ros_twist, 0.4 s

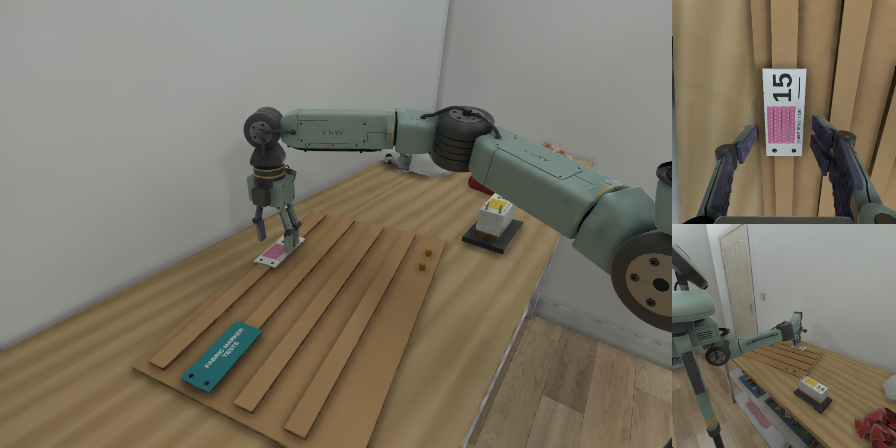R 863 86 57, 0 0 -100, -96 -30 0, 68. Base. Camera 296 501 479, 59 -64 -49, -73 -68 0

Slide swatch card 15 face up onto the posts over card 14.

twist: {linear: {x: -0.001, y: 0.001, z: -0.049}, angular: {x: 0.00, y: 0.00, z: 0.02}}
gripper: {position: 0.049}
cmd_vel: {linear: {x: 0.000, y: 0.000}, angular: {z: 0.000}}
